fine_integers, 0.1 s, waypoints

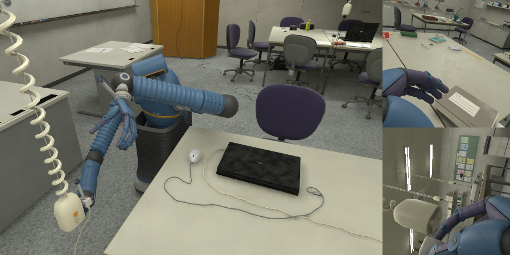R 1028 128 776, 10 76 64, 99 -13 0, 12, tips 21 23 146, 23 63 143, 7 37 66, -9 36 58. L 984 236 1075, 79 -22 -57, -26 -96 0, 116, tips 15 27 138, 23 -111 142, 6 -111 142, -10 -112 137. Camera 1554 717 1525, -82 -27 -51, -32 95 1
102775,12817,77621,-7389,-6511,-15839,1175,2092,2295,14595,2257,6268,14324,712,3672,6603,-863,3556,5797,98434,23621,107476,26551,-3555,13845,11620,1495,2734,13845,2317,-11057,14244,608,-11131,14221,-1032,-11183,13722

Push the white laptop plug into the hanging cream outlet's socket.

102776,12846,77622,-7500,-6485,-15759,0,2247,5157,14307,1874,3102,12729,647,3740,6662,-862,3563,5799,98409,23653,107459,26601,-3443,13719,11620,1506,2725,13849,2286,-11023,14247,591,-11060,14162,-1022,-11150,13693
